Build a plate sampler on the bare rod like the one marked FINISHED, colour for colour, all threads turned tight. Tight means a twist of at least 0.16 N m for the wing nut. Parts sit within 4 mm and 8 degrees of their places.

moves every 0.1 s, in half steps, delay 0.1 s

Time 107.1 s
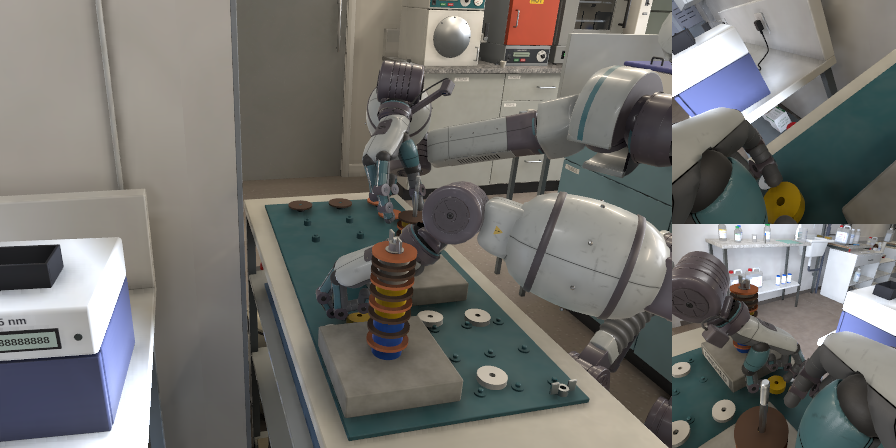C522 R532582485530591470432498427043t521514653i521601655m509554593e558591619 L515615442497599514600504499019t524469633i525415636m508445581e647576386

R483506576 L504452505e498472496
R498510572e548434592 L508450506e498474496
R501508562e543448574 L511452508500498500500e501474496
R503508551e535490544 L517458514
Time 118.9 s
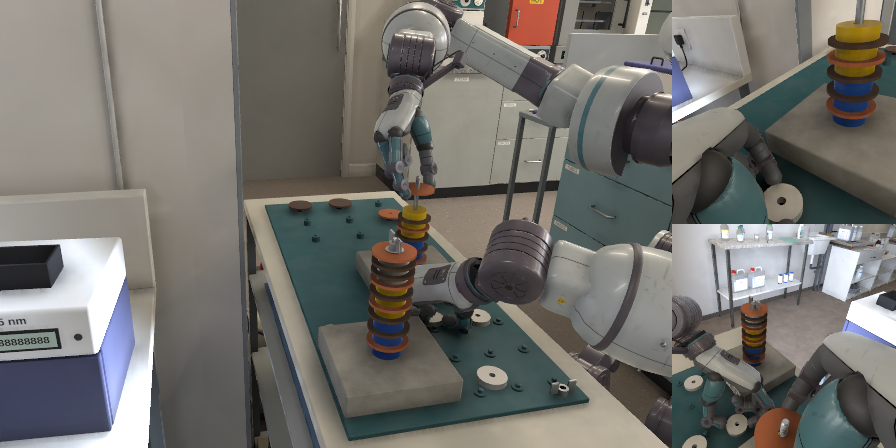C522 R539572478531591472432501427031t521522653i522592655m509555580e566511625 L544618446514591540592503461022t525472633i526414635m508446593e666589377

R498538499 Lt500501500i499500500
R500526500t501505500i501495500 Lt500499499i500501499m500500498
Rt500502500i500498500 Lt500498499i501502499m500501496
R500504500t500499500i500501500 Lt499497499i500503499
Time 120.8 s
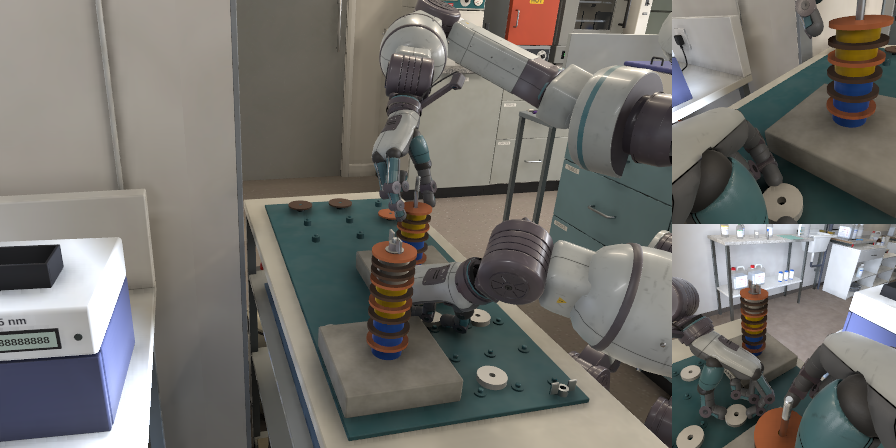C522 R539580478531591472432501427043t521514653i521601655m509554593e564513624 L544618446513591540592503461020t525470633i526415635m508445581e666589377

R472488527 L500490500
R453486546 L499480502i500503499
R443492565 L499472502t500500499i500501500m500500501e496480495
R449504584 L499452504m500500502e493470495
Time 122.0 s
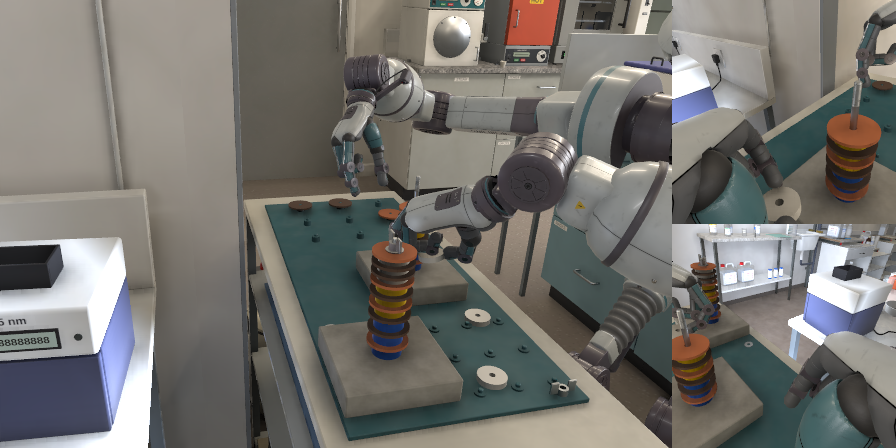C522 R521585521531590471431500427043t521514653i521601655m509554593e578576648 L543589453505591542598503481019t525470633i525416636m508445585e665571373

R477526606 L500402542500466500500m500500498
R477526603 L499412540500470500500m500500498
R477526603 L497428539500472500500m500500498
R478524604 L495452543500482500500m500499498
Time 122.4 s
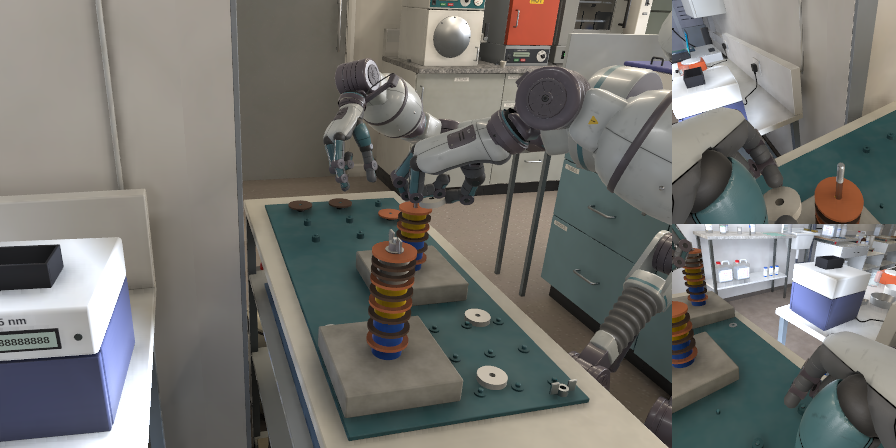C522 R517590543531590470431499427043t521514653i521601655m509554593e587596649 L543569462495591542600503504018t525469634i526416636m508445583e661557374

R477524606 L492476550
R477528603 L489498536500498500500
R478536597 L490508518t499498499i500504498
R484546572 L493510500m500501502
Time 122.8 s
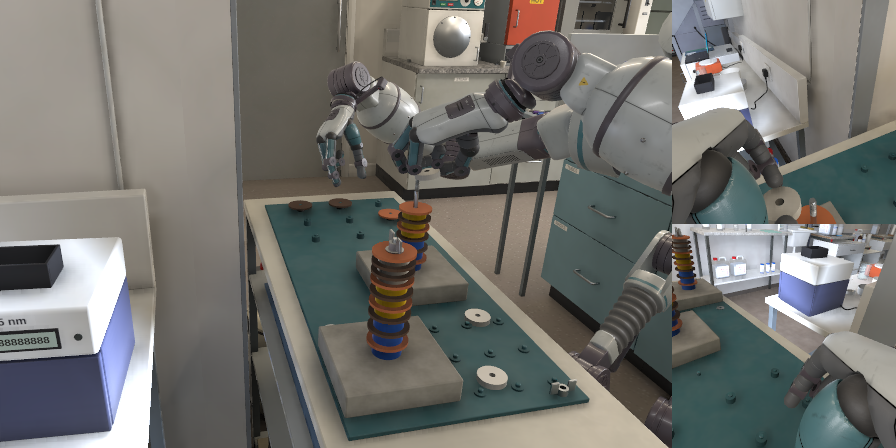C522 R512595564531590470431499427043t521514653i521601655m509554593e595606649 L542563471492591542599503512019t525469634i526416636m508444581e655551378

R491550540 L495510497m500501503
R496538517 L497506498
Lm500500502
hold
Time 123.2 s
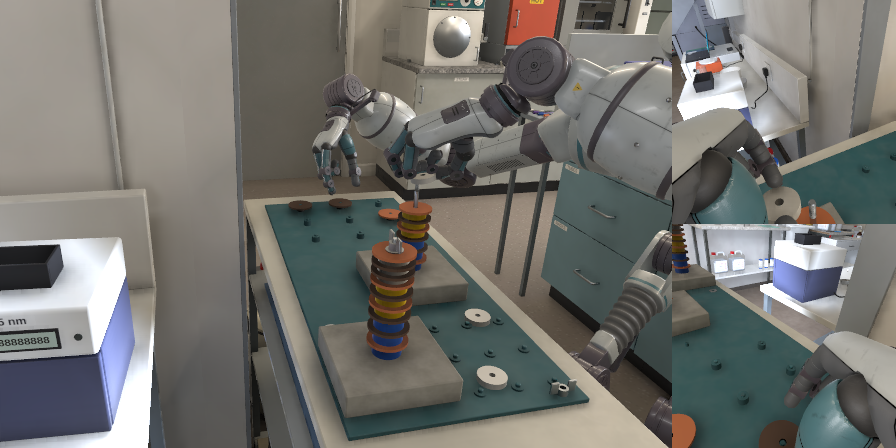C522 R510604574531590471432500427043t521514653i521601655m509554593e599611649 L540565470492591542599503513018t525469634i525416636m508445584e655553378

hold
R493516493 L502500514499500512500e505504496
R488534486 L505498528500500522500e509508494
R489542488 L506498536501500527500
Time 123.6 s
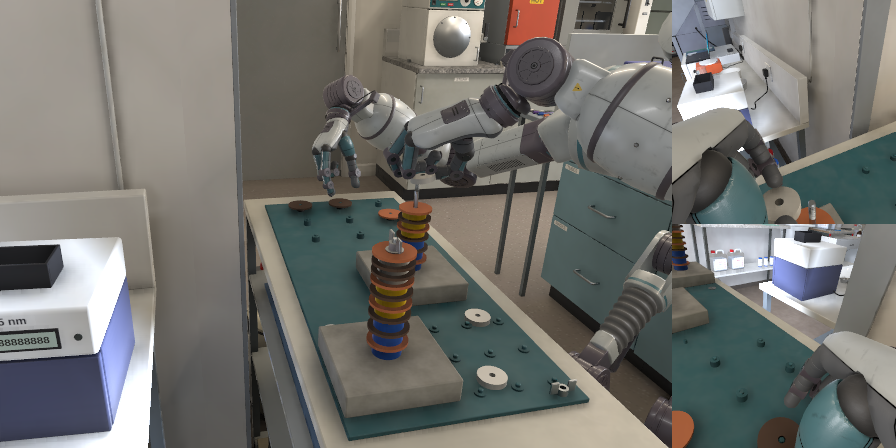C522 R510606574531591471431500427043t521514653i521601655m509554593e599611649 L540564471489590542599506512018t525469634i525416636m508445585e655553378

R495534494 L506496533501500527500
R497526498 L506498523500500517500
R498518499 L502498514500500507500
R500510500 L498502506
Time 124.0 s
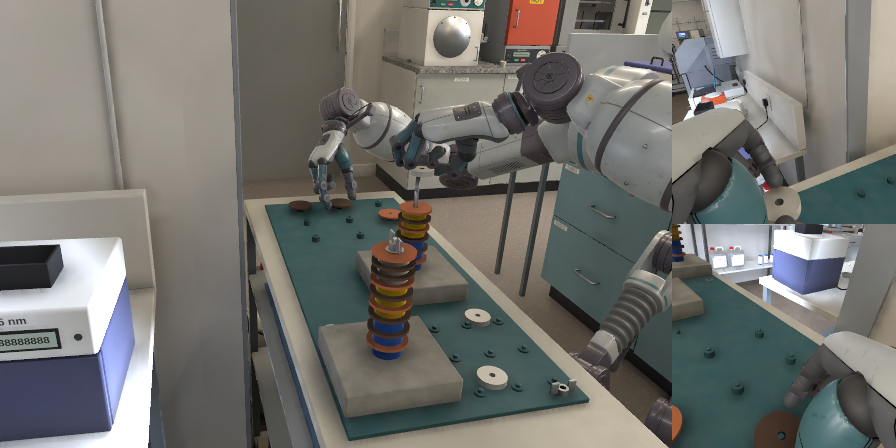C522 R508613573531591471432500427043t521514653i521601655m509554593e600613649 L541564478474587541597522512018t525469634i525416636m508445585e657557377

L495508504
L494510501
L494510501
L496510499
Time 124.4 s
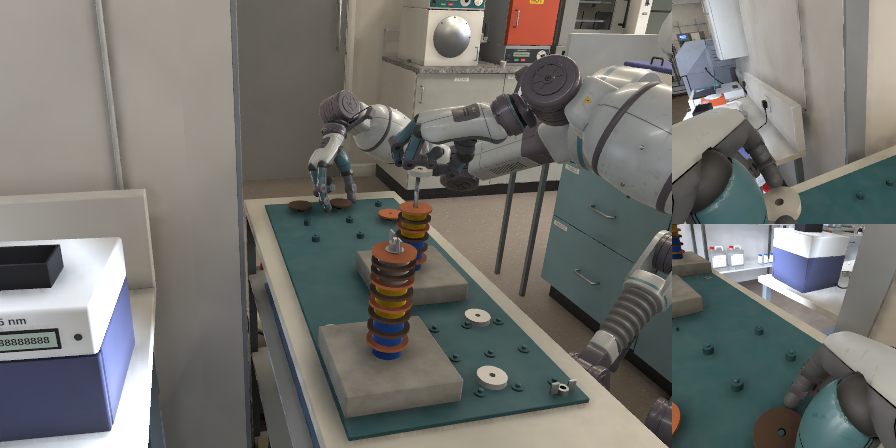C522 R508614573531591471431500427043t521514653i521601655m509554593e601614649 L540565479474587542597523512018t525469634i525416636m508445585e656557377

L497508500
hold
L500502500
hold
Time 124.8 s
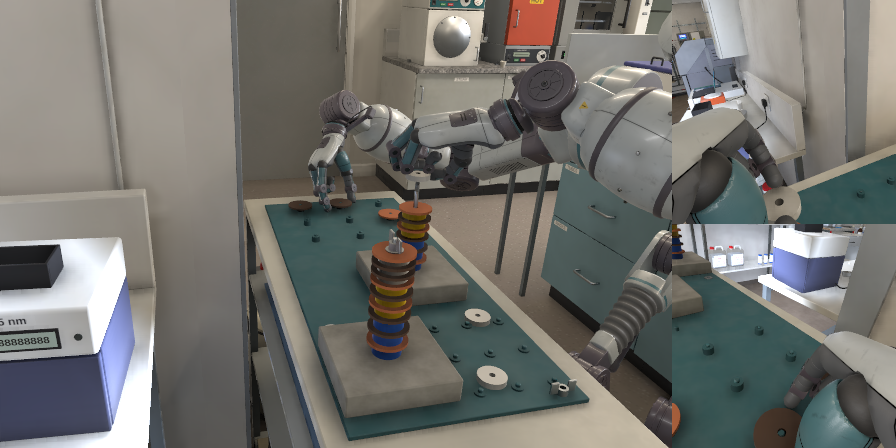C522 R508614573531591471431500427043t521514653i521601655m509554593e601614649 L540567479474587542597523513018t525469634i525416636m508445585e656559378

hold
Rt500502500i500499500 L500502500
Rt500505500i500495500 L500510500
Rt500505500 L500530500
Rt500505500i500495500 L500546500e508522496
Rt500504500i500495500 L500552500
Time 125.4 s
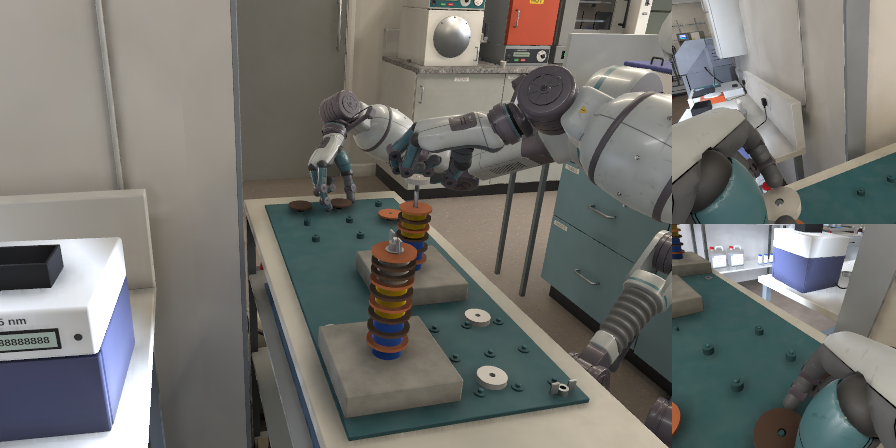C522 R508614573531591471431500427037t521518653i521597655m509554593e601614649 L540569479474587542597523512018t525469634i525416636m508445585e656560378

Rt500504500i500494500 L501546498
Rt500504500i501494500 L502536501
Rt500502500i500497500 L500522500t500499500i501503499
Rt501505499i501494499m500500497 L500512500i500501500
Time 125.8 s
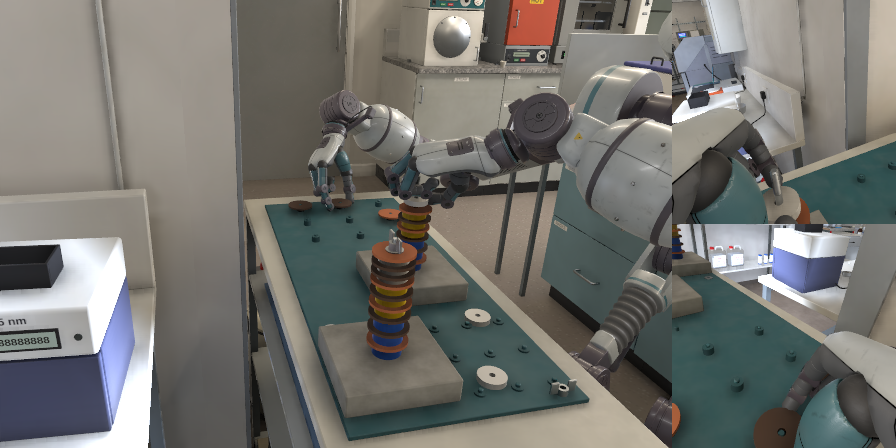C522 R508614573531591471431500427032t521521653i522593655m509554593e601613649 L540578479474587542597523513018t524469634i525416635m508445585e657566377

Rm500499496 Lt500501500i500499500
Rt501508499i501493499m500500496
Rm500500496 Lt499502501i500499500
Rm500500496 Lt499503501i500499500
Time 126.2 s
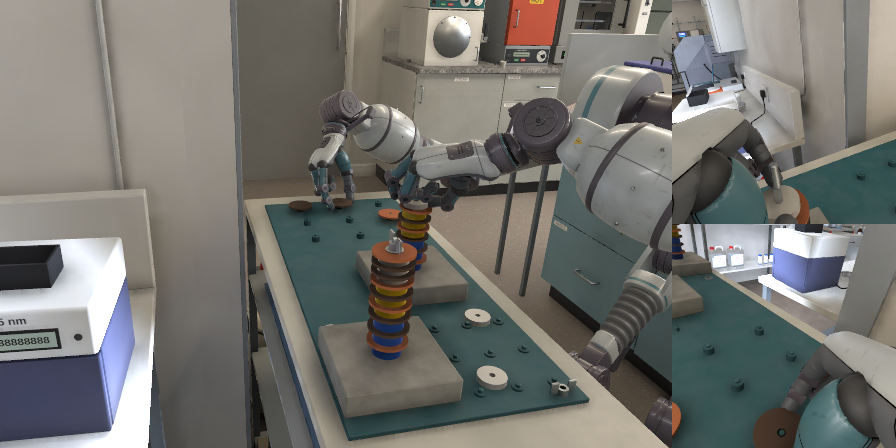C522 R508614573531591471431500427031t522521653i522592655m509554589e601613649 L540579479474587542597523513018t526469633i525415636m508445585e657566377

Rt500507499m500500496 Lt499505501i500496500
Lt499509502i499492499m500500502
Rm500500497 Lt498509501m500500505
Lt497508501i499497500m500500506
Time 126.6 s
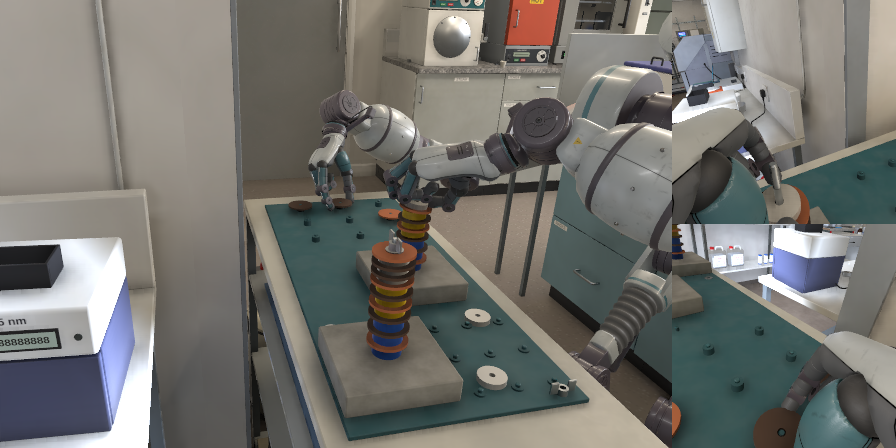C522 R508614573531591471431500427031t521521653i522592655m509554584e601613649 L540579479474587542597523513025t526473633i525410635m508445585e657566377

Rm500501498 Lm500500505
Li500501500
Lt498502501
Lt500497500m500500501
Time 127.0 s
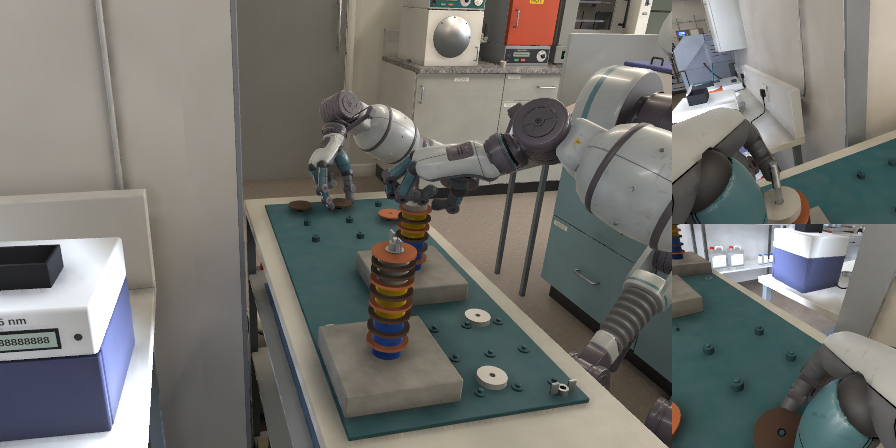C522 R508614573531591471431500427031t521521653i522592655m509555582e601613649 L540580479474587542597522513033t523480634i524407635m508445592e657567377

R500498500 L501496498t501496499
R500488500 L501492481
R500472500 L503488458t501498500
R503448492 L509492428e548492470
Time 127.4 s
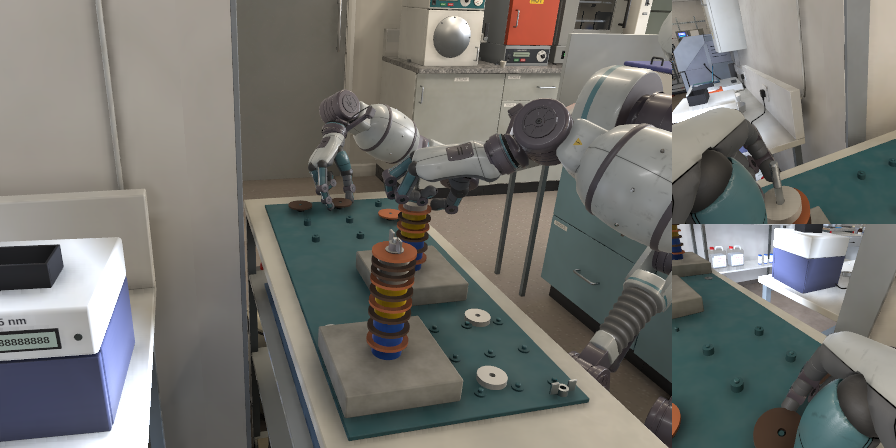C522 R508613573531591471431500427031t521521653i522592655m509555581e600613649 L540579478474587542597523512030t524477633i524408635m508445593e658566377

R507428480e475464507 L518502412500502500500e564494464
R513424453 L522512427498514496500e555496470
R518432425 L524520456499528492500t500501500e537500482
R521444410 L528530473497538490500e529506486
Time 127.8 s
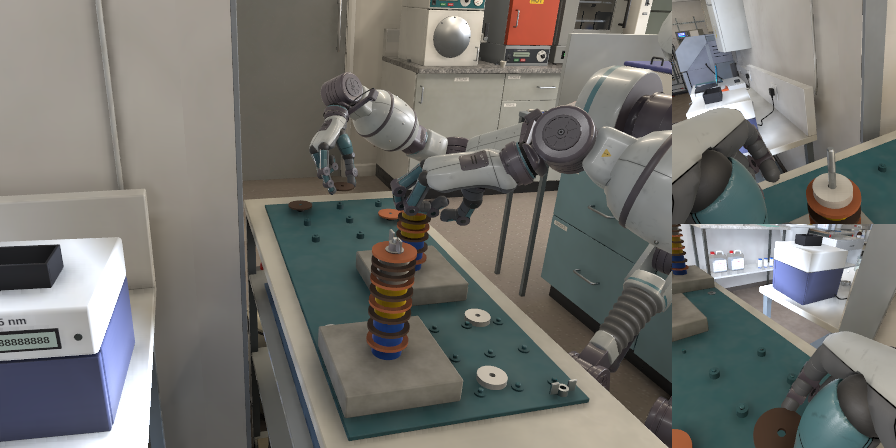C522 R509600568531591471431500427031t521521653i522592655m509555581e596607650 L543579463476588542597522509029t524476633i524408635m508445593e669565370

R522450406 L536540474497540490500
R526452401 L542544471497540490500
R527448399 L543544469497540490500
R526450401 L543546469498540489500
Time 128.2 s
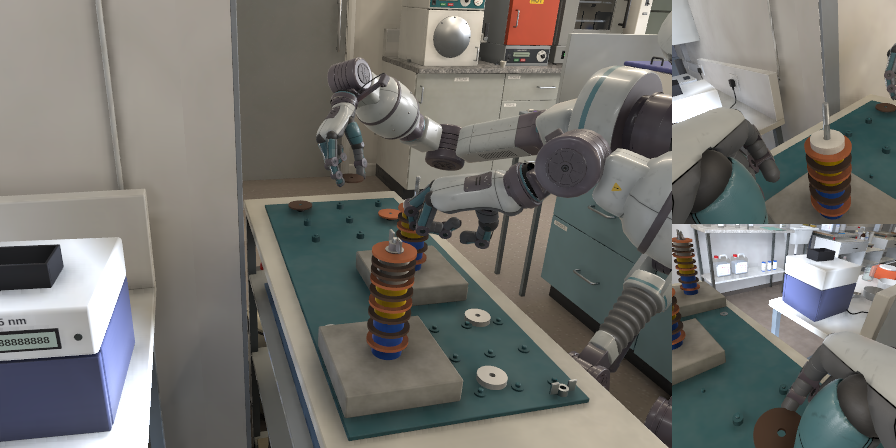C522 R514590549531591472432501427031t521521653i522592655m509555581e588597649 L550587457493590543597516482030t524477633i524408635m508445593e674568368

R524450402t501507500m500500499 L541546473498540489500
R523452401 L537542475496540488500
R526450401 L535538478495540489500
R524450402497500500500 L531540480497536490500e487514508
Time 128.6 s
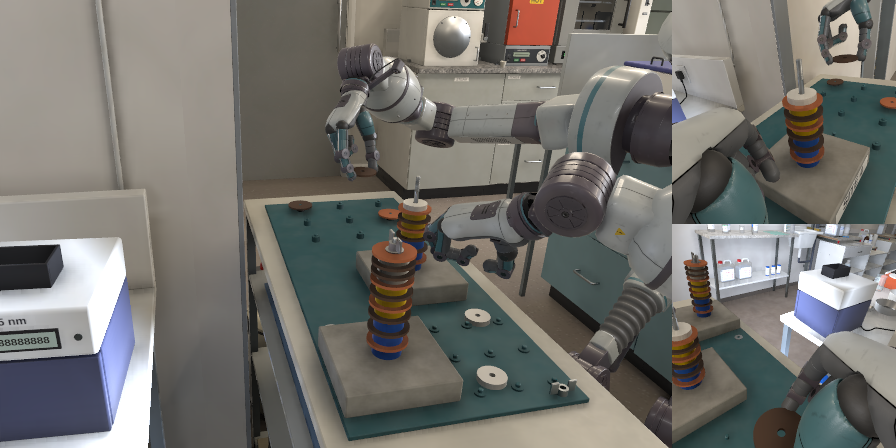C522 R519579529531591472432501427031t521521653i522592655m509555581e578579648 L559596451511591541589509456030t524477633i524408635m508445593e676575368

R524450402 L528546485497528490500
R526450401 L521554488497516493500
R526450401 L516560491
R526452401e481354447 L509542494500502500500
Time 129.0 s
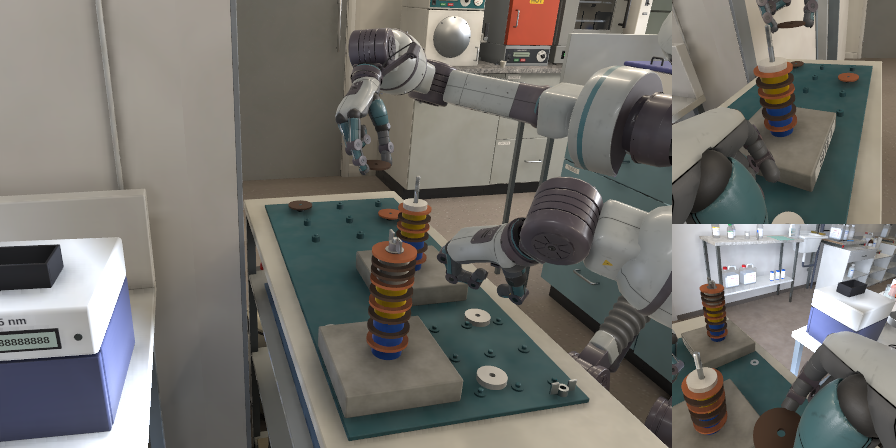C522 R524569509531591472432501427031t521521653i522592655m509555581e572547644 L565605448523591536579504439030t524477633i524408635m508445593e675579369

R527456402e481378440 L504518498
R533472418e487410449
R534488441
R521504466
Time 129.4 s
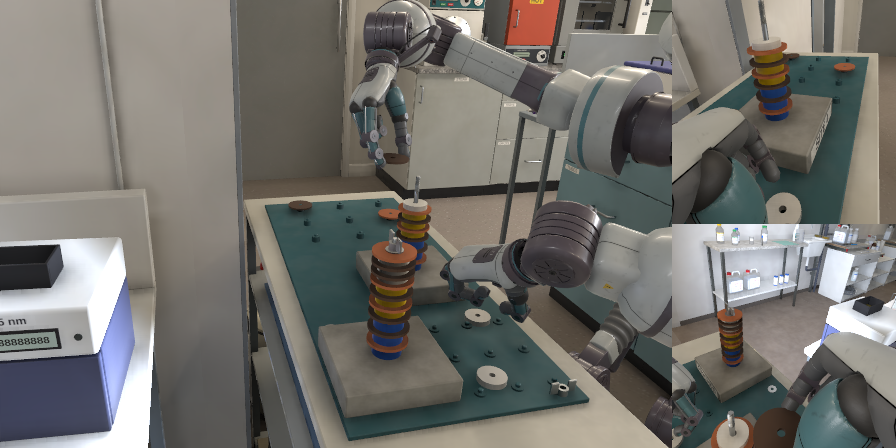C522 R530561488531591472432501427031t521521653i522592655m509555581e568517631 L566610447523590536579504438030t524477633i524408635m508445593e677582369

R506508485
R496512495
R495510497498500499500
hold
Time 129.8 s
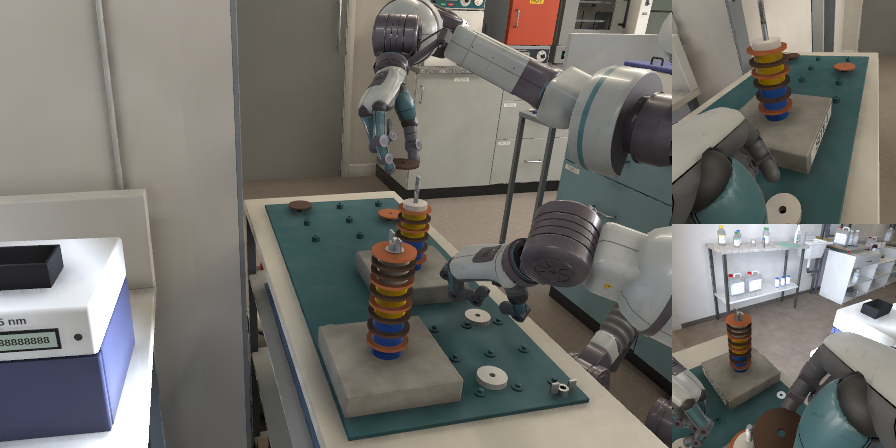C522 R532562485531591471432500427031t521521653i522592655m509555581e567516630 L566610447523591535579504438030t524477633i524408635m508445593e677582369

hold
R500500500
hold
R501500498 L497504500
R511500491 L491522506
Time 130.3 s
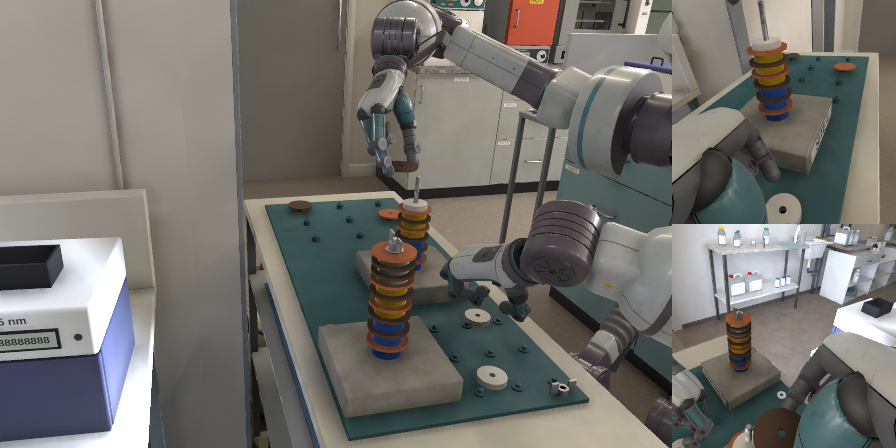C522 R532563485531591471432500427031t521521653i522592655m509555581e567516630 L566610447523591535579504438030t524477633i524408635m508445593e677582369

R524500483 L486542512
R532500476503500500500 L488544511
R530498477 L495532504e498508503
R523498484 L500514500
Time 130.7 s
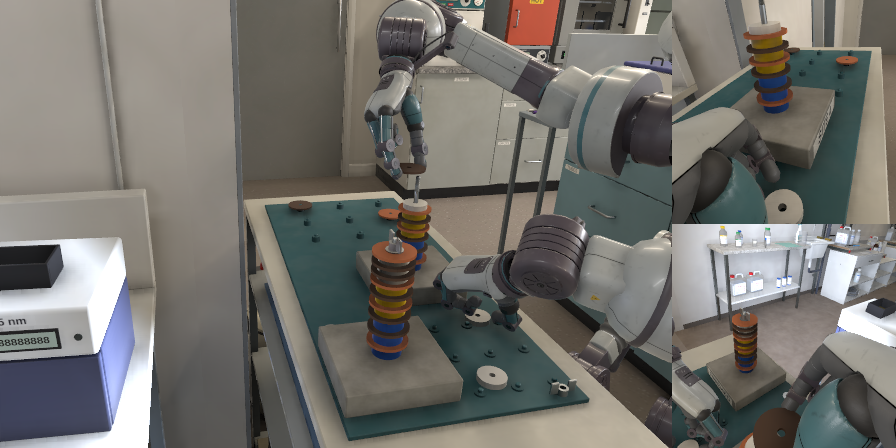C522 R535563482531591472432500427031t521521653i522592655m509555581e567513628 L564617449524590536579504438030t524477633i524408635m508445593e675586371

R513498492
R503502495t502507499
R499508494498500499500
R497510493
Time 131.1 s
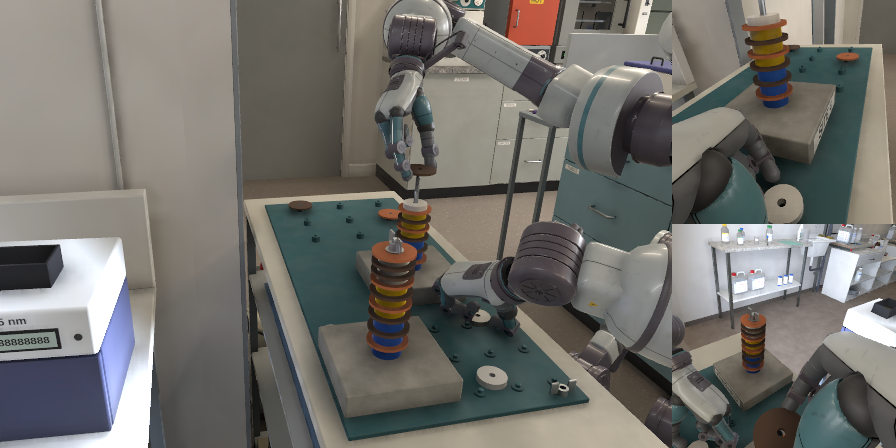C522 R539563479531591472432501427031t522521653i522592655m509555581e567510626 L564618449523591535579504438029t524476633i524408635m508445593e675585371

R498508496
R500508497
R500508497
hold
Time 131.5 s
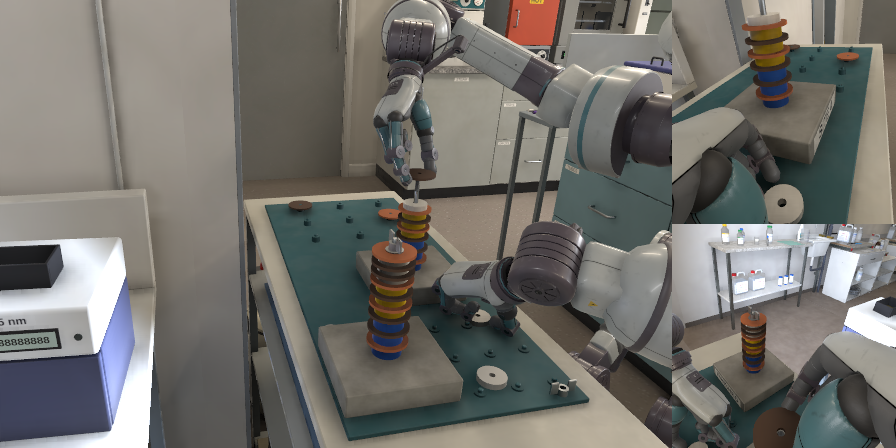C522 R538564478531591472432501427031t523521653i522592655m509555581e566510625 L564618449523591535579504438030t524476633i524408635m508445593e675585371

hold
L500502500
hold
R500502500 Lt500498500i500502500
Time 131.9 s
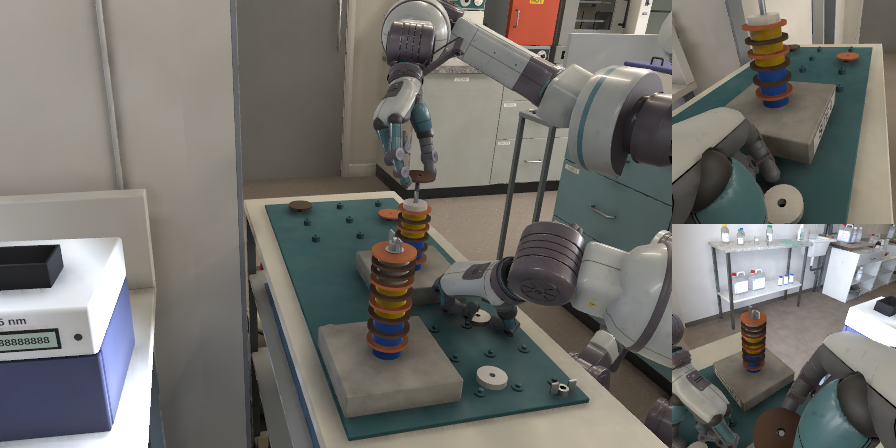C522 R538565478531591472432501427031t523521653i522592655m509555581e566510625 L564618449523591535579504438030t524476633i524408635m508445593e675585371

R500504500 Lt500495500i501505500
R500510500
R500526500 Lt500495500i501505500
R500542500 Li500505500
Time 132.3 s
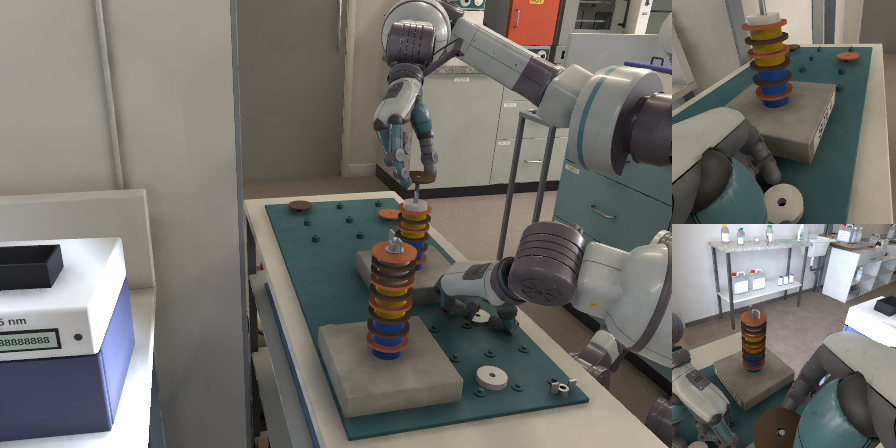C522 R538566478531591472432501427031t523521653i522592655m509555581e566510625 L564618448523591535579504438024t525473633i525412635m508445593e675585371

R499546502 Lt499497500i500505500
R500538500t499507499 Lt499500500i500501500
R500528500 Lt499498499i500501499m500500497
R500520500t500505499i501495499 Lm500501496
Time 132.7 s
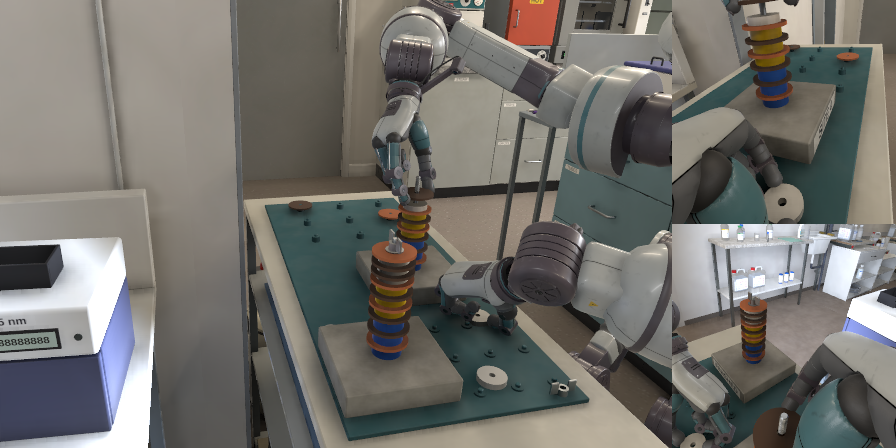C522 R538574478532591472432501427031t522521653i522592655m509555581e565512625 L564618449523591535579504439021t525472633i525415635m508445593e675585371

R498510499t501502500i500498500 Lt500496499i501504499m500500496
Rt501500500i500501500 L500502500m500500496
Rt501499500 Lm500500496
Ri500501500 Lm500500496
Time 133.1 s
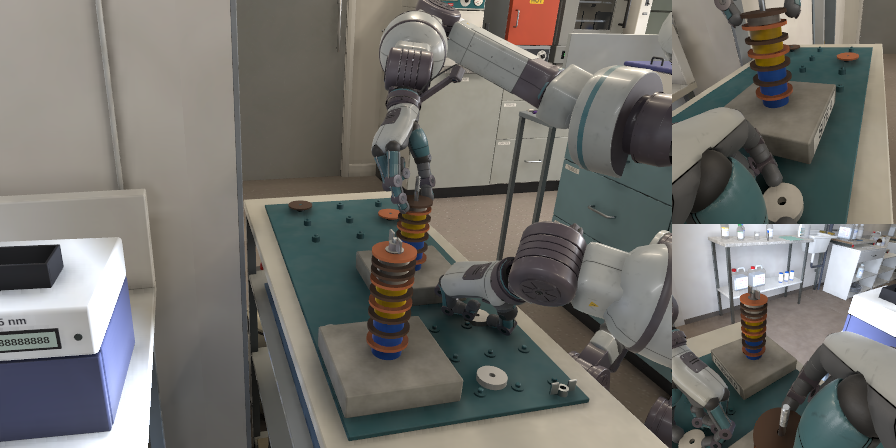C522 R538577478532591472432501427033t522521653i522593655m509555581e565513624 L564618448523591535579504439020t525471633i526415635m508446588e675585371

Rt501499500i500501500 Li500504499m500500496
Rt500497500i499503500
Rt500494500i500507500m500499504 Lm500499497
Rt499494500i500507500m500500507
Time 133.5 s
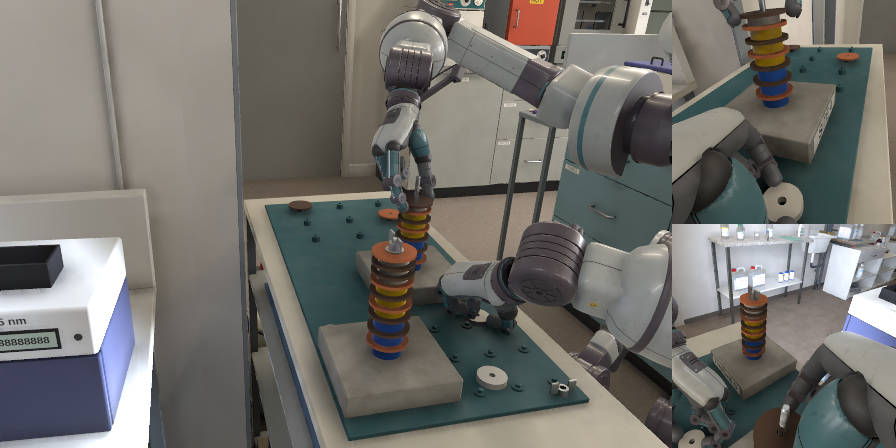C522 R538576478531591472432501427037t523518653i521596655m509555581e565513624 L564618448523591535579504439020t525470633i525415635m508446582e675585371

Rt499497500m500500508
Rm500500507
Rm500500505
hold
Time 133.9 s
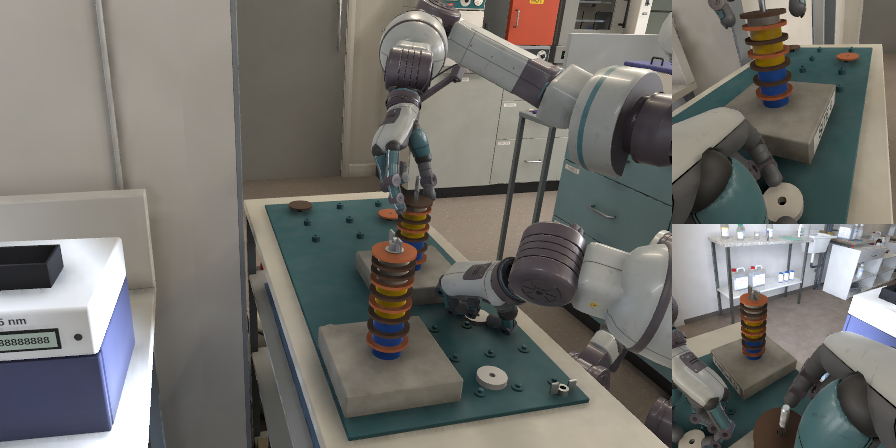C522 R538576478531591472432501427043t522514653i522601655m509554590e565513624 L564618448523591535579504438020t525470633i525415635m508445581e675585371

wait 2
Rm500500501
R498500503
R485494514 L500496500
R471488528 L500490500
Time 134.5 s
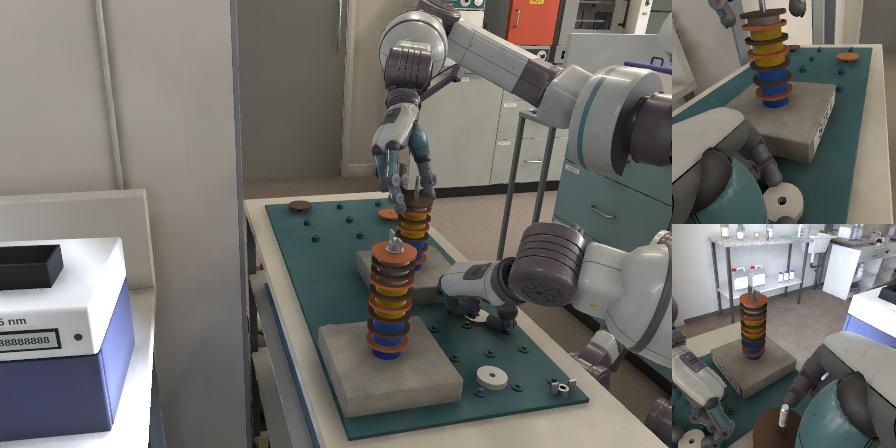C522 R538576479531591472432501427043t522514653i522602655m509554593e565513625 L564618448523591535579504438020t525470633i525415635m508445581e675585371

R450488548 L499480502t500499499
R440494565 L499468502i500503499m500500502
R435504582 L495444504i500503499m500501503
R441516591 L490426508500498500500t499499500
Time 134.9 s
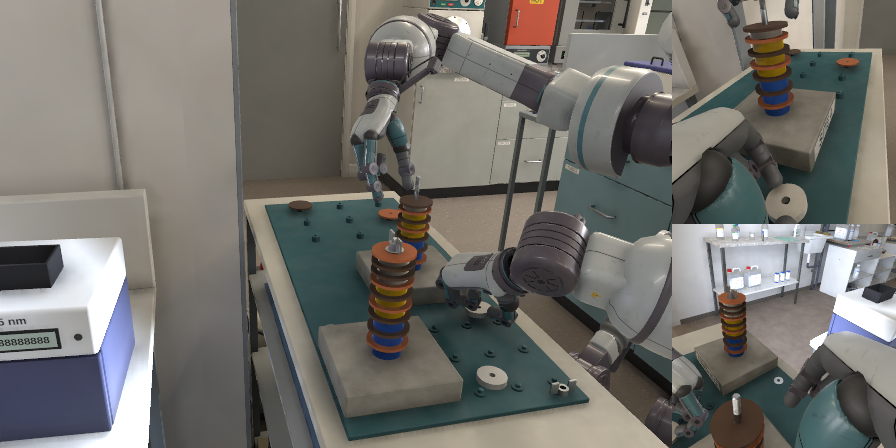C522 R528574489532590471432501427043t522514653i522602655m509554593e566522631 L564613448523591536579504439019t525470633i525416635m508445582e675584371

R446524594 L485426511500488500500m500500502e489454495
R448528595 L484440513500478500500
R450530597502500501500 L479442517500468500500
R450530597 L471434521500464500500
